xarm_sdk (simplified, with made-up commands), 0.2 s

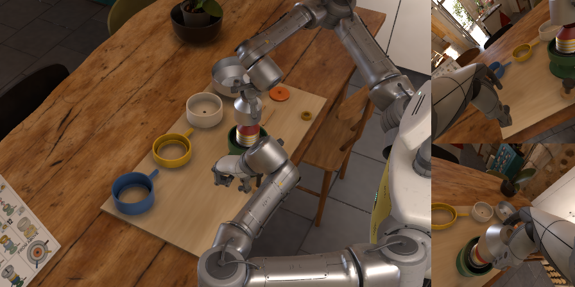R 538 -287 278, -1 -1 -100, 42 -91 1, 78, tips 11 4 134, 26 99 136, 7 98 135, -11 47 60. L 529 -23 204, -1 0 -100, -97 25 0, 27, tips 15 -20 122, 17 -80 123, 7 -47 80, -11 -43 71. Base. Camera 313 924 1396, 18 -67 -72, -97 -25 -1
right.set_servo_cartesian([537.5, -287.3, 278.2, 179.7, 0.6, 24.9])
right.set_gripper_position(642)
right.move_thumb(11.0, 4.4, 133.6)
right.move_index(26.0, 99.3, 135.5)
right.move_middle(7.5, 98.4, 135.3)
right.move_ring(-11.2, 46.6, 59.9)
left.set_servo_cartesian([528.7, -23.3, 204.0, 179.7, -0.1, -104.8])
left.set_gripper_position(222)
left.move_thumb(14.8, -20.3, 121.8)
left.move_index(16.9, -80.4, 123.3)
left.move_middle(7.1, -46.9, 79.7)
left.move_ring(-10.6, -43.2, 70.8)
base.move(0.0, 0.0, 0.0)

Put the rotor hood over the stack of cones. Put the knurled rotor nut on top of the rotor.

right.set_servo_cartesian([536.5, -287.6, 263.2, 180.0, 0.2, 25.1])
right.set_gripper_position(521)
right.move_thumb(7.1, 25.5, 132.6)
right.move_index(24.7, 90.9, 136.5)
right.move_middle(7.4, 87.8, 134.7)
right.move_ring(-11.2, 46.5, 60.2)
left.set_servo_cartesian([528.1, -24.4, 204.3, 179.8, -0.1, -104.8])
left.set_gripper_position(226)
left.move_thumb(14.9, -20.3, 121.9)
left.move_index(16.2, -79.5, 123.4)
left.move_middle(7.1, -47.1, 79.1)
left.move_ring(-10.6, -43.2, 70.9)
